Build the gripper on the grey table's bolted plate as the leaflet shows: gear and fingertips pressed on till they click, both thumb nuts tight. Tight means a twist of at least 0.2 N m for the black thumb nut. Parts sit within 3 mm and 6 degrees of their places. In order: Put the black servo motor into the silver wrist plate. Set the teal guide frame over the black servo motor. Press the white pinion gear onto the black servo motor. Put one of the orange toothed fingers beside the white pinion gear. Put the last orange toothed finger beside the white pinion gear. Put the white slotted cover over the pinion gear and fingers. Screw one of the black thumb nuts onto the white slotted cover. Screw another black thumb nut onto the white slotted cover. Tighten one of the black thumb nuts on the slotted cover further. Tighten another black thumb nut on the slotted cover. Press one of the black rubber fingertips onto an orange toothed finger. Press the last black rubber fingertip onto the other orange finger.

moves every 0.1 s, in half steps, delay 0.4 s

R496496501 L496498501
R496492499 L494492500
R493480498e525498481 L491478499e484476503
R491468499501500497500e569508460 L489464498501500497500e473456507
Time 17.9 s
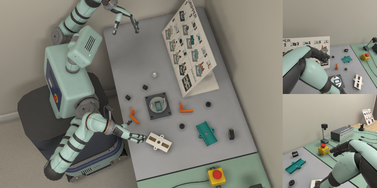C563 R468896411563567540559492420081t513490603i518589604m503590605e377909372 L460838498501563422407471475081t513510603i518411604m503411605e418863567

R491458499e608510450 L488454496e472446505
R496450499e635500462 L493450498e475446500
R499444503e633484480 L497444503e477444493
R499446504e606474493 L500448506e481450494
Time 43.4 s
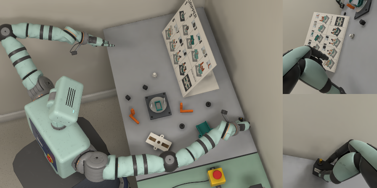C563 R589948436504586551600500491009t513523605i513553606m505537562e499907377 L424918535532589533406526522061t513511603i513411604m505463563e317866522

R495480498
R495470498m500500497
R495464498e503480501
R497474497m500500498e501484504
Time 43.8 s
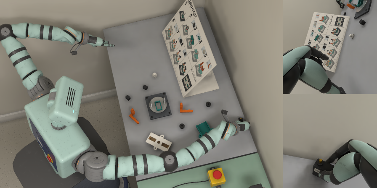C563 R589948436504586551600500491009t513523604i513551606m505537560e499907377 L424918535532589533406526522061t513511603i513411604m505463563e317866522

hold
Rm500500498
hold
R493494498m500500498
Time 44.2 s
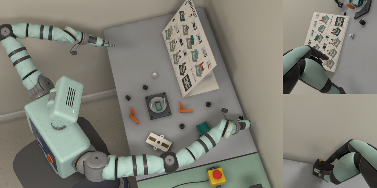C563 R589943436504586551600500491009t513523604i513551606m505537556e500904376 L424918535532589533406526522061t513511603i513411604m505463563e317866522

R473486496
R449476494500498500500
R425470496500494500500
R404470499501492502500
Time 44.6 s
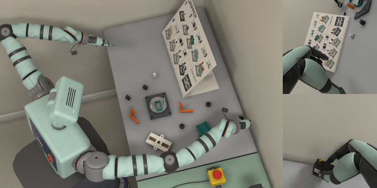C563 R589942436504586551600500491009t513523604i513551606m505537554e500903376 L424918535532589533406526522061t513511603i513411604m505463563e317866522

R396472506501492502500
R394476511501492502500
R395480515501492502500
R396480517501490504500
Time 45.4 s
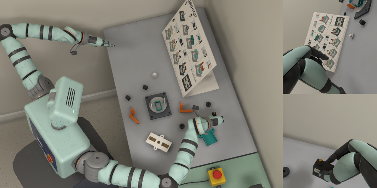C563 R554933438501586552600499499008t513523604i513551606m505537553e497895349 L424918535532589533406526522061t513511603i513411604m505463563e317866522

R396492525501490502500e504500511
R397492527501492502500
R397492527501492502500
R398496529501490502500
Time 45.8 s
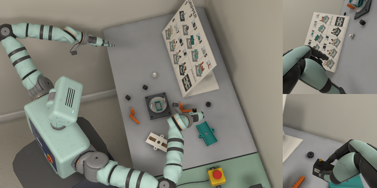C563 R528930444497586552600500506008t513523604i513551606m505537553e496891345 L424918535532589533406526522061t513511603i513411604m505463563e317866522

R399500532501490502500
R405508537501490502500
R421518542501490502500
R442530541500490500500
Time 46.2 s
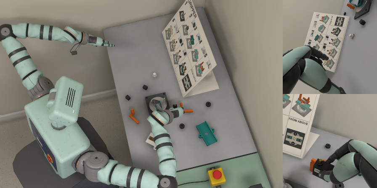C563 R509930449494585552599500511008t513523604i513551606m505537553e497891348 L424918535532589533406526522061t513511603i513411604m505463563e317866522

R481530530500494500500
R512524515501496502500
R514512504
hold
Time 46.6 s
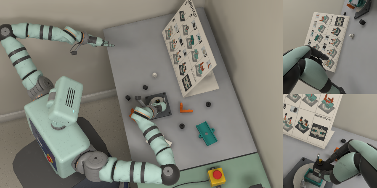C563 R488934459489585551598501519008t513523604i513551606m505537553e500896364 L424918536532589533406526522061t513511603i513411604m505463563e317866522

hold
hold
hold
hold
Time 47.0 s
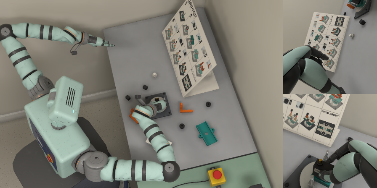C563 R490938461488585551598501521008t513523604i513551606m505537553e500899365 L424918535532589533406526522061t513511603i513411604m505463563e317866522

hold
R501496497
hold
hold
Rt502509498m500501499
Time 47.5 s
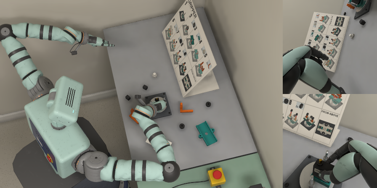C563 R490938461488585551598501521008t513523604i513551606m505537553e500899364 L424918535532589533406526522061t513511603i513411604m505463563e317866522

hold
R499500498
R501504497502502499500
R501504497
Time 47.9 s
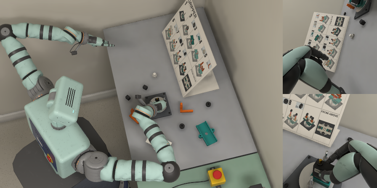C563 R491938461488585551598501521008t513523604i513551606m505537553e500899364 L424918535532589533406526522061t513511603i513411604m505463563e317866522

R499502498502500499500
R499504498
R499506498
R499506498e501500502
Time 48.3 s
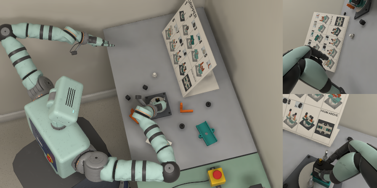C563 R491939461488585552598501520009t514524604i513552606m505538552e500899364 L424918535532589533406526522061t513511603i513411604m505463563e317866522

R499508498
R498510501
R498512501
R499512503
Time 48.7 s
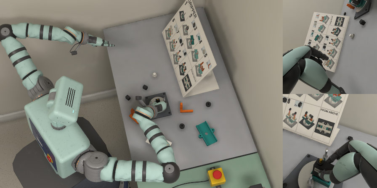C563 R491941461488584553598501521009t514524604i513551606m505538552e500900364 L424918535532589533406526522061t513511603i513411604m505463563e317866522

hold
hold
hold
R498498501
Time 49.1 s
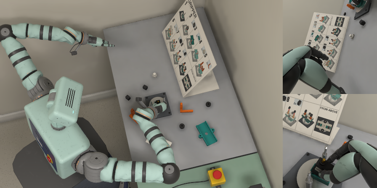C563 R491942461488584553598501521009t514524604i513551606m505538552e500901364 L424918535532589533406526522061t513511603i513411604m505463563e317866522

R499494503
R499490503
R498486501
R497486499
R497484499
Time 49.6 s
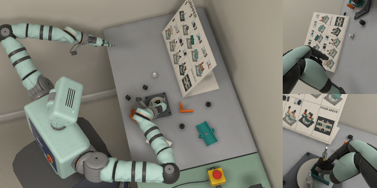C563 R491942461488584553598501521009t514523604i513551606m505538552e500901364 L424918535532589533406526522061t513511603i513411604m505463563e317867523

hold
hold
hold
R497496499492498496500
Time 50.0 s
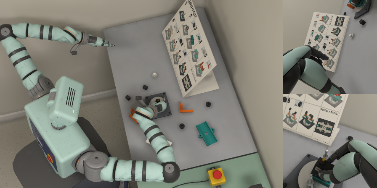C563 R491940461488584552598501521009t514523604i513552606m505538552e500900364 L424918536532589533406526522061t513511603i513411604m505463563e317866522

R497496499487498494500
R498496501485498493500
R496494501483498493500
R496494501484498495500
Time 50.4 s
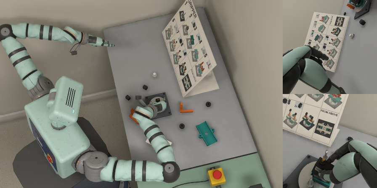C563 R491939461488585552598501521009t514523604i513552606m505538552e500899364 L424918535532589533406526522061t513511603i513411604m505463563e317866522

R498496501485498494500
hold
R499496498497500499500
R499500498
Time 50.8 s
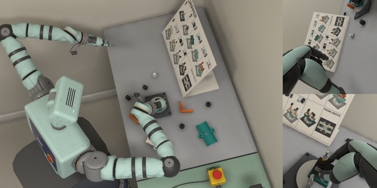C563 R491939462492591541597498522009t514523604i513552606m505538552e500897369 L424918535532589533406526522061t513511603i513411604m505463563e317866522

R499504498t500509498
R499504498
R499504498
R497506499
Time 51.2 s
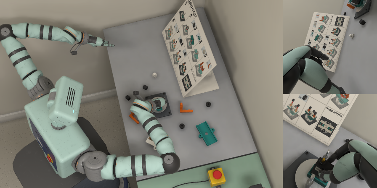C563 R491939462494593536597498523009t514523604i513552606m505538552e500895372 L424918535532589533406526522061t513511603i513411604m505463563e317866522

R497508499
R499512496
R501510496
hold
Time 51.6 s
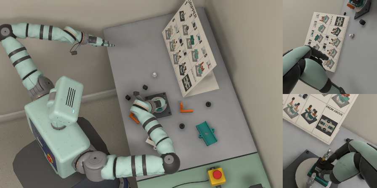C563 R491941462494593536597498523009t514524604i513552606m505538552e500896372 L424918535532589533406526522061t513511603i513411604m505463563e317866522

hold
hold
Rt500504499i500496499
Rt501500500i500499500
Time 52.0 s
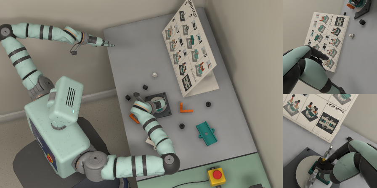C563 R491944462494593536597498523009t514524605i513552606m505538552e500898372 L424918535532589533406526522061t513511603i513411604m505463563e317866522

Rt500499500i500501500
Rt500498500i500502500
Rt500498500i500502500
Rt500497500i500503500
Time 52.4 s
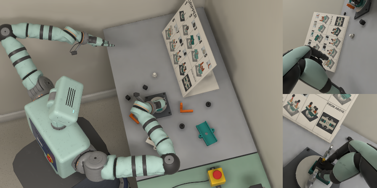C563 R491944462494593536597498523009t514523605i513552606m505538552e500898372 L424918535532589533406526522061t513511603i513411604m505463563e317866522

Rt500495500i500507500m500499504
Rt499497500i500506499m500499503
Rt499499500m500500505
R497498499m500500505
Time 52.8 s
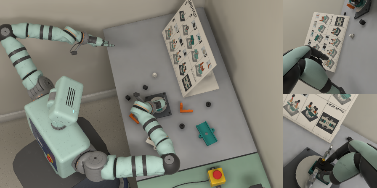C563 R491943462494593536597498523013t514521605i513554606m505538552e500898372 L424918535532589533406526522061t513511603i513411604m505463563e317866522

Rm500500505
Rm500499504
Ri500499500
Rm500500502
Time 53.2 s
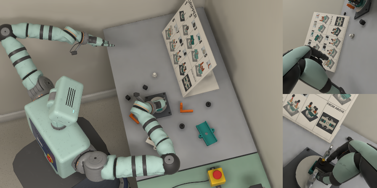C563 R491943462494593536597498523018t513518605i513560605m505537557e500898372 L424918535532589533406526522061t513511603i513411604m505463563e317866522

hold
R499490498
R499476498
R499466496
R499464496
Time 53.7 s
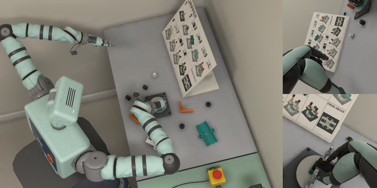C563 R491944462494593536597498523018t513518605i513560605m505536562e500898372 L424918535532589533406526522061t513511603i513411604m505463563e317866522

R504452492501498496500
R513436483497496491500
R526428470495492487500
R539430455494490483500
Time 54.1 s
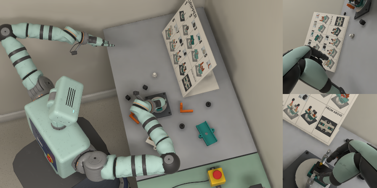C563 R491939462494593536597498523018t513518605i513560605m505537562e500895372 L424918535532589533406526522061t513511603i513411604m505463563e317866522

R550440443494490481500
R555446439493490479500
R558454436491488480500
R560458435491488480500
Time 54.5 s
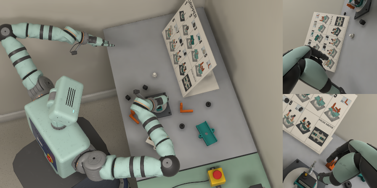C563 R495925457500594533596490528018t513518605i513560605m505537563e500888367 L424918536532589533406526522061t513511603i513411604m505463563e317866522

R560460433491488480500
R560464433489488480500
R561466432488488479500
R561468432490488478500
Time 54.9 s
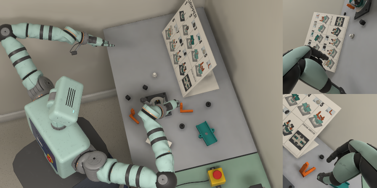C563 R510913442513595527589476538018t513518605i513560605m505537563e495882346 L424918535532589533406526522061t513511603i513411604m505463563e317866522

R561472432489488480500
R563472432489490480500
R563472432489490480500
R561474431487488481500
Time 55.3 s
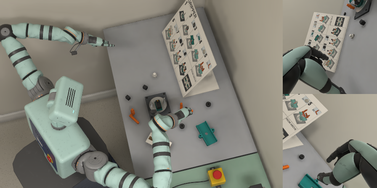C563 R523907428524594522582468548018t513518605i513560605m505537563e489880334 L424918535532589533406526522061t513511603i513411604m505463563e317866522

R561476431485488482500
R563478432487490479500
R556480436487490481500
R547482446488492485500
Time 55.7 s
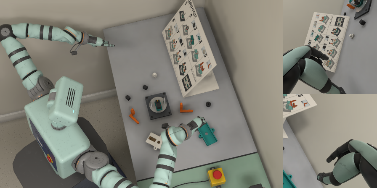C563 R538901413536592517572461558018t513518605i513560605m505537563e480876323 L424918535532589533406526522061t513511603i513411604m505463563e317866522

R532488464492496490500
R514492485496498495500
hold
hold
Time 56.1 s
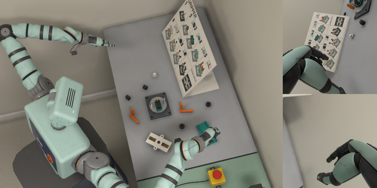C563 R551897399547587511561458567018t513518605i513560605m505537563e474874318 L424918535532589533406526522061t513511603i513411604m505463563e317866522

hold
hold
hold
R496498499
